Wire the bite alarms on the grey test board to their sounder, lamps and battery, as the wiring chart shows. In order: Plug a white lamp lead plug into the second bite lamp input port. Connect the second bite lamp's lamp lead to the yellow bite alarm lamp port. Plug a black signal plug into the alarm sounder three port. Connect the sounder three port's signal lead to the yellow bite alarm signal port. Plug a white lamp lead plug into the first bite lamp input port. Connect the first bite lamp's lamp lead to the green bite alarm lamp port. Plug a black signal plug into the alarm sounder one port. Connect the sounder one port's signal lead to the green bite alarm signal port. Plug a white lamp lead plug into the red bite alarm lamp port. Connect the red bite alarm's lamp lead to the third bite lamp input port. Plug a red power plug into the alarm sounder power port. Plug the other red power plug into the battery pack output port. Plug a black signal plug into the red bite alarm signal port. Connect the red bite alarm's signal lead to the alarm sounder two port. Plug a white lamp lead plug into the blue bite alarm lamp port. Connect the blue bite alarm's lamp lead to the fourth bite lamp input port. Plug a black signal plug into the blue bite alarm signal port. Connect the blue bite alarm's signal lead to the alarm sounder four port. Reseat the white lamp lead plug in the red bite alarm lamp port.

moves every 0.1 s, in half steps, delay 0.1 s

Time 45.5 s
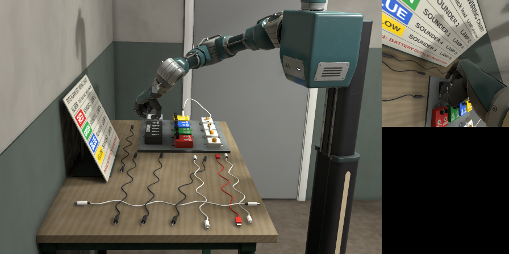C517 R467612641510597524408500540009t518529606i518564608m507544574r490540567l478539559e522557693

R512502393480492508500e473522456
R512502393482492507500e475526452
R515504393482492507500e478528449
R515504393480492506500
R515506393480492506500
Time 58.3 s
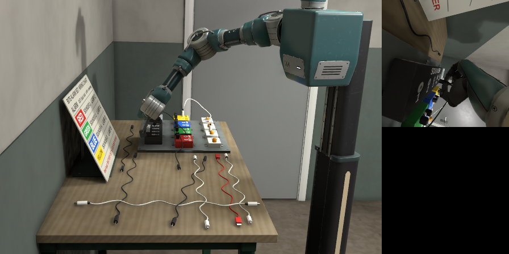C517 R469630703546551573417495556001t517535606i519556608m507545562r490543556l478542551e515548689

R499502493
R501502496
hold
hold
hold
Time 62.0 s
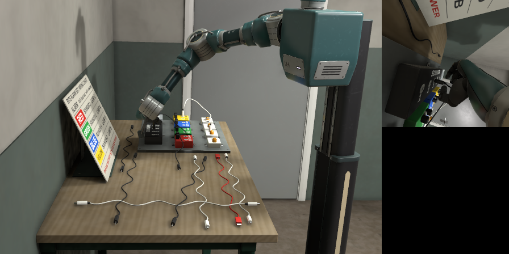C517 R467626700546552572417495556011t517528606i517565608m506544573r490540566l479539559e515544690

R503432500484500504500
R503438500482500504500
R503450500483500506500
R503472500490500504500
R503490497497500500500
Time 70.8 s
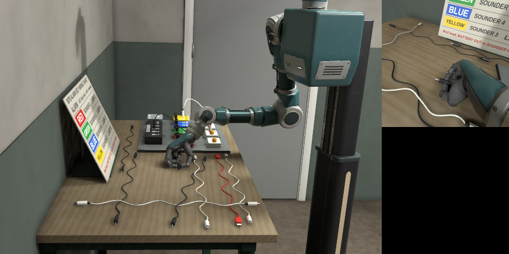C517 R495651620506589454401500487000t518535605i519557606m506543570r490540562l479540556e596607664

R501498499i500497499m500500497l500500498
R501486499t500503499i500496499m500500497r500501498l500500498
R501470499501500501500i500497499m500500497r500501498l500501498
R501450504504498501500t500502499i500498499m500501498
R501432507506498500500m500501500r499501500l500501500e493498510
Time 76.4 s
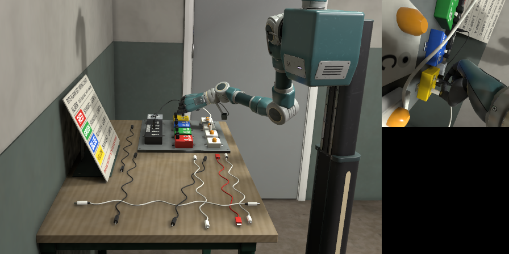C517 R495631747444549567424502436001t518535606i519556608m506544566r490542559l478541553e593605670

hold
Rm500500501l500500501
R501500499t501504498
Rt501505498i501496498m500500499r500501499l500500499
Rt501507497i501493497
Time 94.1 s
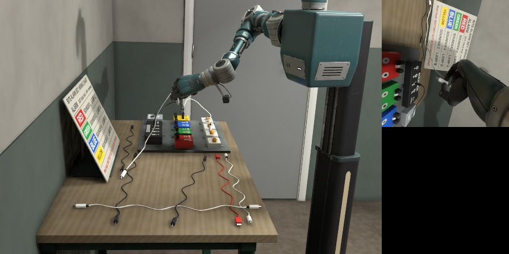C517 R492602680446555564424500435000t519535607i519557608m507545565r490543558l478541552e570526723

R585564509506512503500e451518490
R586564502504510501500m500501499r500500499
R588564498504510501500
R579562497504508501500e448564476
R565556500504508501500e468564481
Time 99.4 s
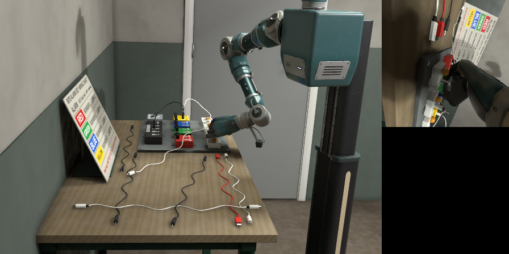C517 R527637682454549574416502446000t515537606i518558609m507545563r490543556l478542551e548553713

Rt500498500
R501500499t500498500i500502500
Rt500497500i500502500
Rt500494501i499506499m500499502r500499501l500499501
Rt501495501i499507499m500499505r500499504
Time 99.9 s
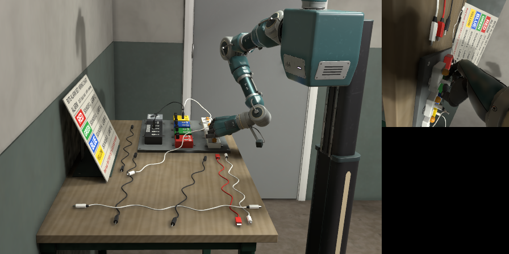C517 R527637682454549574416502446004t515534606i518560609m507545563r490543556l478541551e547553713

Rt502496500i500504499m500498507l501498505
Rm500499507r500499507l501499504
R501496499m500500506
R506482492r500499505l500500502
R509466486r500500502
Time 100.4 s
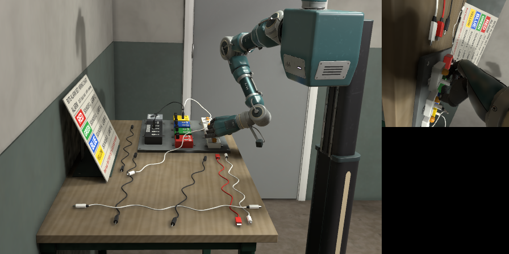C517 R527637682454549574416502446010t517529606i518566608m507543573r490541564l479540556e548553713

R504450487497502500500t501500501l500500502
R492440491496504499500
R463438503492508497500l500500502
R435444508484514493500i500499500l500500502
R414456498479518490500t500503499i500497499
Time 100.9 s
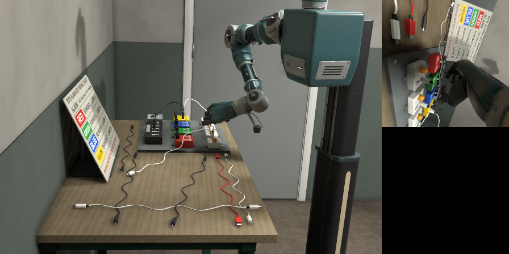C517 R520621681461556573412501452011t518529607i518565608m507544574r490541566l478539559e553538719

R407466477475522489500t500500499i500499500
R411472453469528489500t500501500
R422474433463530489500t500499500
R435476423459534487500
R445480422455536489500
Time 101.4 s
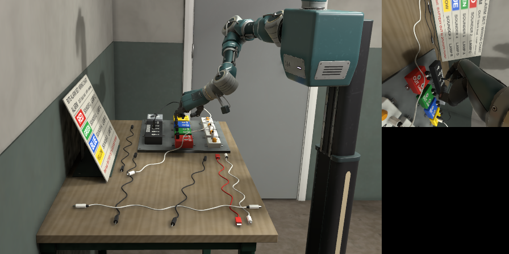C517 R499615670483577561404500474009t518530606i518564608m507544574r490541566l478539559e550536718

R442484425453538493500
R435488429453538496500
R430490432455538500500e453508473
R431494433453538504500
R441498429453536507500
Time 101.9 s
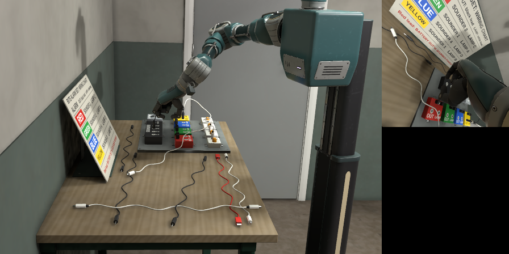C517 R482613649502597524401500510010t518529606i518564608m507544574r490541566l478539559e536541710

R452504423453536510500
R461514418455538514500
R466524415458536517500
R472534415462534518500
R476544416463534520500e473556448
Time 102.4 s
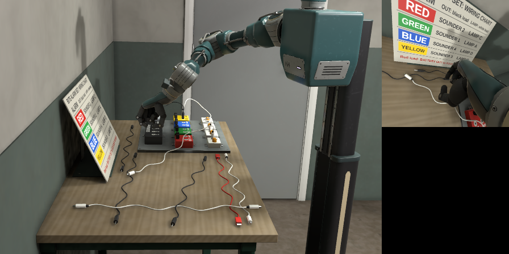C517 R468617626492598483410500544010t518529606i518564608m507544574r490541566l478539559e526550700

R480558424469530520500
R483568435474524517500
R489570458483518514500
R496566479491510508500
R500552492496504504500
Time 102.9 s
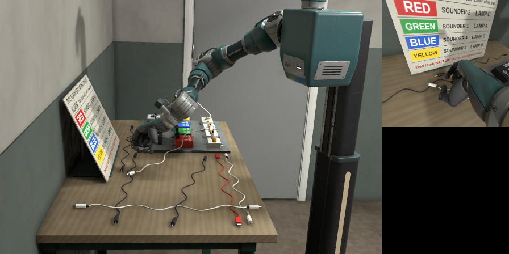C517 R462636609471589465423500563010t518529606i518564608m507544574r490541566l478539559e522569683

R501536496e501512490
R501518499
R501506499
hold
hold
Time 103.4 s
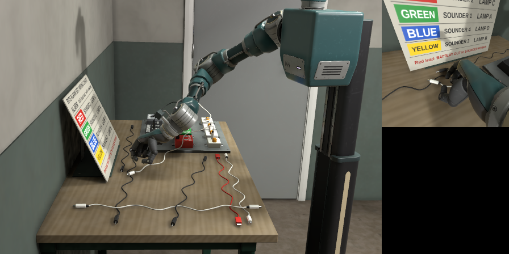C517 R462641608470589464423500564010t518529606i518564608m507544574r490541566l478539559e522571682

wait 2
R494502494500494500500
R484508487500488500500
R476520482500484500500
R473530479500484500500
R482532484500488500500
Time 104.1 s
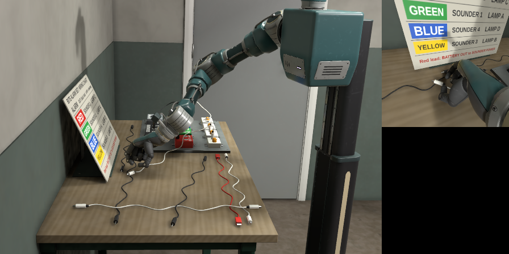C517 R458644605474589462417500556010t518529606i518564608m507544574r490541566l478539559e521571680

R494528491
R501522496
R503516497
R503508500
hold
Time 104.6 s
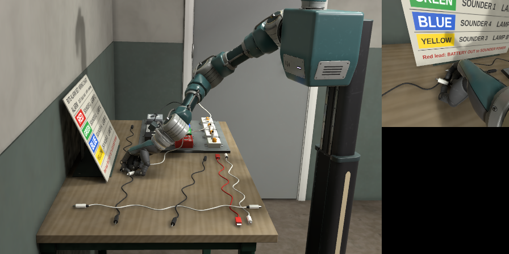C517 R456650604475588461415500553009t518529606i518564607m507544574r490541566l478539559e521574677

hold
R504504499t500503500i500498500
Rt500505500i500496501
R504504499500500500500
Rt500503500i499501500
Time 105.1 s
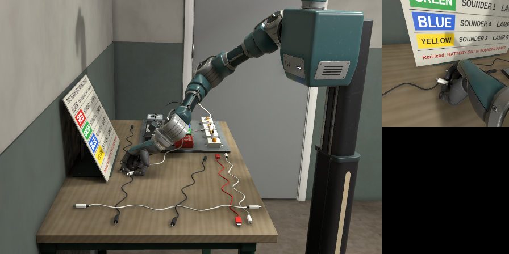C517 R455650604475588461415499553004t518533606i518562608m507544574r490541566l478539559e521574677

Rt500502500
hold
Rt500502500i500501501
Rt500502500
Rt500502500i500501501
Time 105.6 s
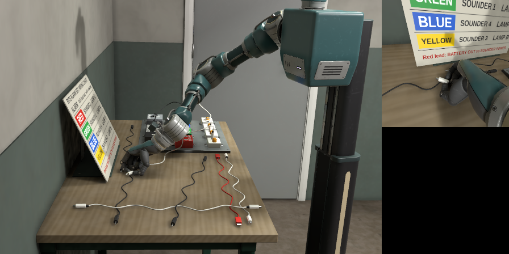C517 R455650604475588461415499553003t518536606i518564607m507544574r490541566l478539559e521574677

hold
Rt500501500
hold
Rt500501500
Rt500498499i500499500
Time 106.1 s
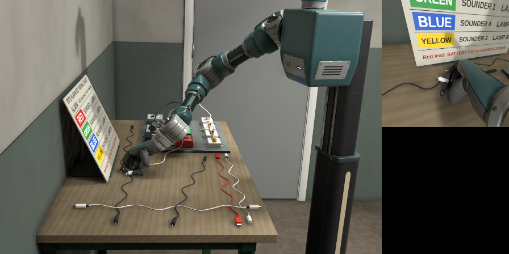C517 R455650604475588461415499553001t518537606i518564607m507544574r490541566l478539559e521574677

Rt500500498i500497499m500500499r500500499l501500499
Rt500502498i500495499m500500497r500500497l501500497
Rt500504498i500495499
Rm500500497r500500497l501500497
Rm500500497r500500497
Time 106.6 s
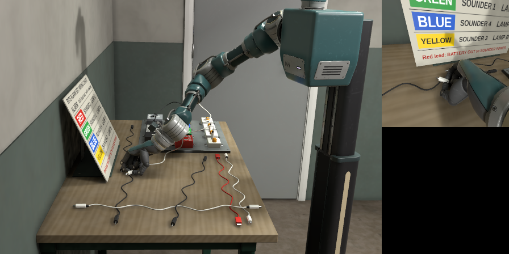C517 R455651604475588461415499553000t517538605i518561606m507544571r490540563l479540557e521574677

Rt501503499m500500497l500500498
Ri501496499m500500497r500500497l500500498
R506500497m500500497l500500498
R506488497501500499500m500500497r500501497l500501498e493488504
R506470500503498497500t500503498m500500497l500501498
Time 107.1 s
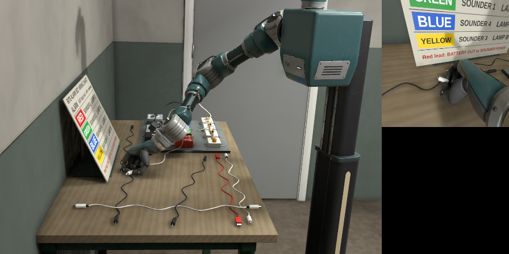C517 R456650604475589461415500553000t518538605i519561606m507544566r491540559l479540553e521574677

R504446504504496499500i500496499
R506428509504494499500t500504498m500501498r499501499l500501499
R508412514507488496500r499501499l500501499e493446538
R511402525511480494500i501496498e497430554
R517404542513464496500e512422569
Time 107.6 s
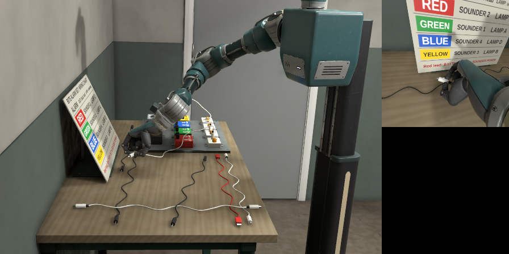C517 R457630607482592464411499545000t518538605i518560607m507545563r490542557l478542551e519561686

R525412557513452496500r500501499e532416584
R528420568513444496500
R531430574511438497500
R532440575513436499500
R531448574511438500500
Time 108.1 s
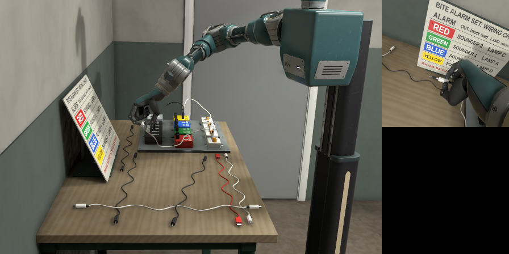C517 R465611624500596470400500500000t518538605i519560607m507545563r490543556l478542551e529543704

R529456572511442503500
R529462572511446503500
R531468574513446504500
R534472579514446509500
R536480588518450513500
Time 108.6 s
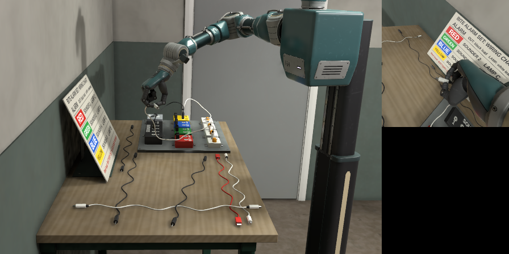C517 R473600645509598485414500449000t518538605i519560607m507545563r490543556l478542551e547531717

R541490592523454520500
R542500593527460527500
R542506591532468535500e586482519
R539510585535474541500e590484514
R538514578534478545500
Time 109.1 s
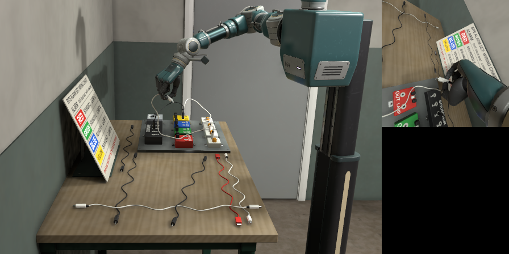C517 R483600671486598511438500421000t518538605i519560607m507545563r490543556l478542551e568524723

R535518575531480545500
R535522572530482547500
R532524569528482548500
R532530567527482550500
R531542565522482548500e525506497
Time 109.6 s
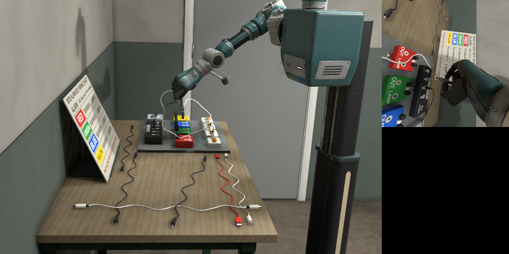C517 R491604693442576530454501411000t517538605i519560607m507545563r490543556l478542551e589519723

R529558561518480544500
R525572551514480534500
R513574530507486521500e431526507
R504566513504492510500e417522504
R501550504503496503500e428516501
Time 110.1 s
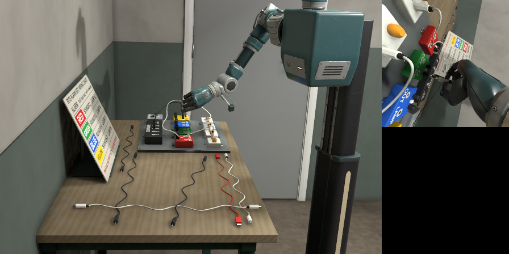C517 R496621707418550527469500405000t517538605i519560607m507545563r490543556l478542551e585523724

R503532500501498501500e443512497
R501514499
hold
hold
hold
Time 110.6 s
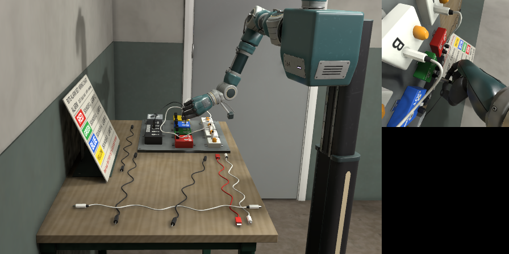C517 R497627707417549526471501404000t517538605i519560607m507545563r490543556l478542551e574525724

hold
R497508497492500497500
R494516500483498497500e455512497
R494520500e452514494
R499518499497500500500e462514496
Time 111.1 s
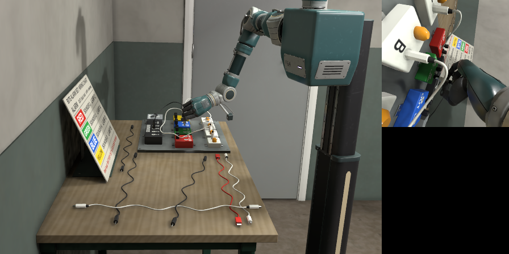C517 R495630707417552521472494404000t517538605i519560607m507545563r490543556l478542551e568527723

R503514497e473510496
R503508497e480508497
R501506499e483506497
R501506499e484506499
R503504497e487506499
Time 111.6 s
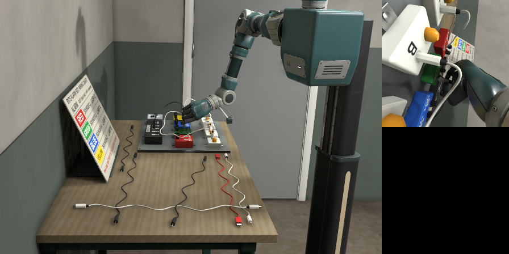C517 R496632707417552522471494404000t517538605i519560607m507545563r490543556l478542551e564528722

R506504497t502505498i500496499e490504499
R508504497e492504500
R508504497e492504500
Re493504499
hold
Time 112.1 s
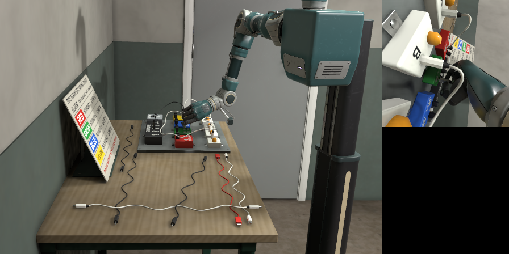C517 R497633707417552522471494404000t518538605i518561607m507545563r490543556l478542551e562528722

hold
R504504499t502510495i502490495m500500501r500500501l500500501
R507508499t503518489i503483490
R507510499t504522485i504480487
R506514500i504480487
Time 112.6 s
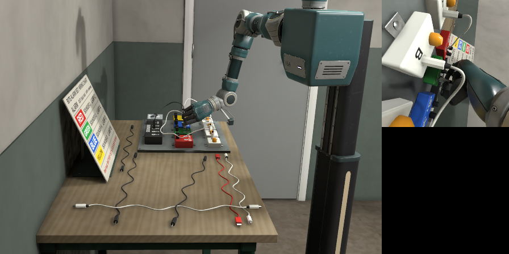C517 R497633707417551521471493404000t517539605i519560607m507545564r490543557l478542552e562529722

R506514503i503478486m500500499r500501499l500500499
R506516503
R504518501i505479486
R504518501
hold
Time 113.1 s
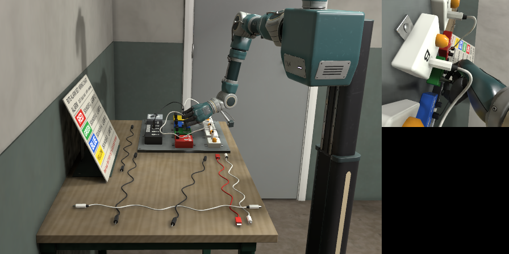C517 R497635707417551521471493404000t515540605i518561607m507545563r490543556l478542551e559531721

hold
hold
R506508500
R504506499
R504502499
R504500496t504516490i503483490
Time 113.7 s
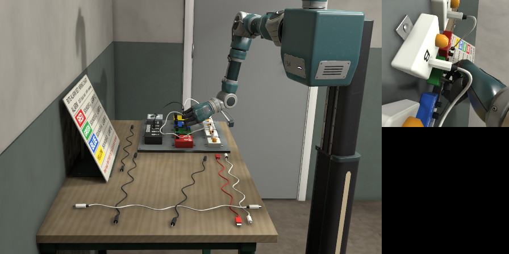C517 R497635707417551522471493405000t515540605i518561607m507545563r490543556l478542551e560530721

R504498496t501506497i501493497
Rt499500500i499500500
R504500499500500500500t499499500i498501500
Rt500498499i500502500
R501500499t500497500i500502500
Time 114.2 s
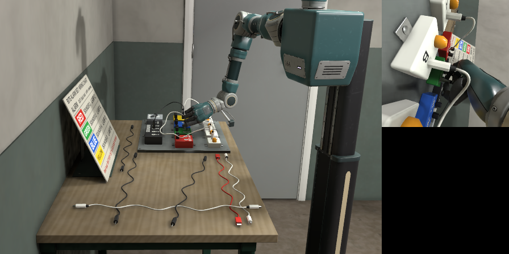C517 R498635707417552522471493405001t515538605i518563608m507545563r490543556l478542551e560530721

Rt500493500i499504499m500500502r500499501l500499501
Rt501493501i499505500m500499506r500500503
Rt502494501i500502500m500498507r500499504l501498505
Ri500499500m500499507r500497505l501499503
R503496497m499500505r500498506l501499503
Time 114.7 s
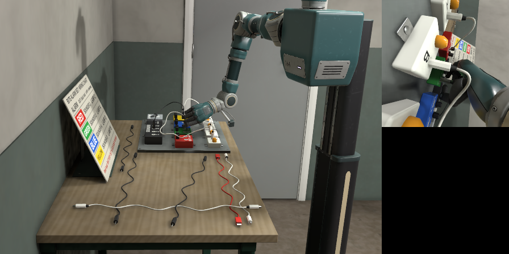C517 R498635707417552522471493405009t516530606i517567608m507543569r490542559l478540554e560530721

R510482496t501499500m499500504l501500504
R516464496
R516444490504504496500m500500501r500500502l500500503
R513432479506508489500e562436506
R512434449500508472500e559432500
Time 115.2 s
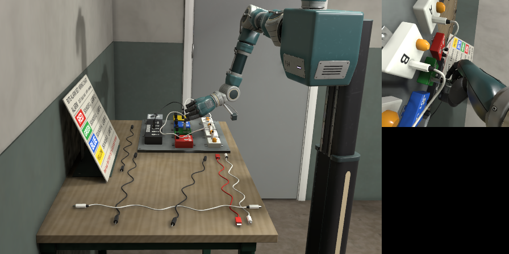C517 R501624705420554526468497405010t518529606i517566608m506543574r490541566l479539559e572520723

R510446419493506456500e550442496
R512458401486504452500t500503499i500497499
R517474395482502448500t500501500i500499500
R517484393482500448500t500503499i500497499
R516488391482500450500t500499501i500500501e459502498
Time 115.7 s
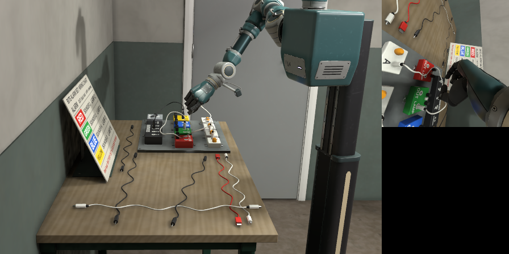C517 R505615680453586519464501407008t518531606i518564607m506543574r490541566l478539559e579511722

R517492387480500452500e449518500
R520494384482500453500e450538501
R519494383483500455500
R519494386485500459500
R516494388485500462500
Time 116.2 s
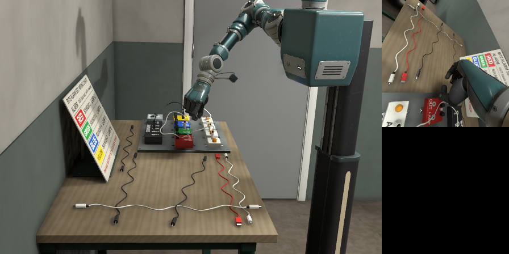C517 R510614653490599504464501407009t518530607i518564608m506543574r490541566l478539559e568517722

R515494390486500463500
R515496390487502467500
R513498388490502473500
R510498388492504480500
R506500390493508487500
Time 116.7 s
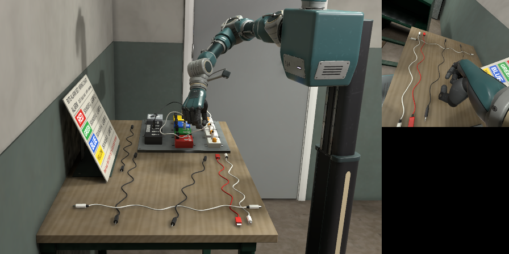C517 R515613622521598493463501407009t518530607i518564608m506543574r490541566l478539559e548535717

R500502390494518491500e434556450
R496504391496526493500
R492506392496534493500
R489508392496540493500e451568431
R486508392496546496500
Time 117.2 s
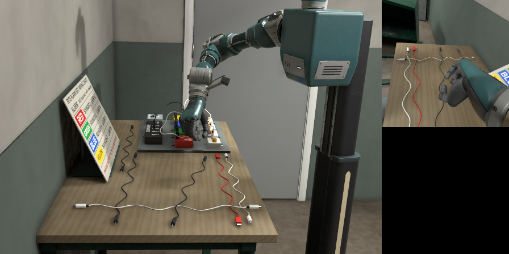C517 R512615589526595482440501420009t518530607i518564608m506543574r490541566l478539559e527557698

R483508392496550499500
R481510392496554499500
R479514394496558499500
R476518397496560499500e499584377
R476518397496560499500e506572370
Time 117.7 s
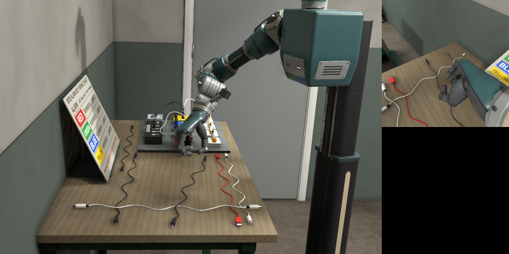C517 R506618562517593468411501454009t518530607i518564608m506543574r490541566l478539559e522577675

R476522400494560500500e517564364
R476530402494560500500e529554364
R479544408493556501500e539544374
R483556418493548501500e543534393
R490568448493532501500e537524432
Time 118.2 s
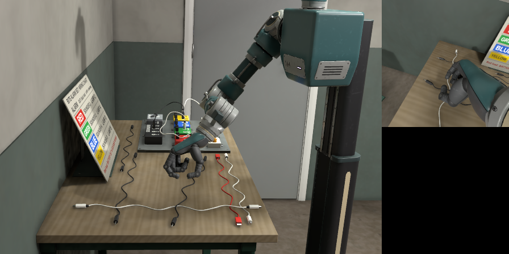C517 R499626535498591458400500506009t518530607i518564608m506543574r490541566l478539559e528593639

R496572476493516501500
R499562493496506501500
R501544499496502501500
R501524501
hold
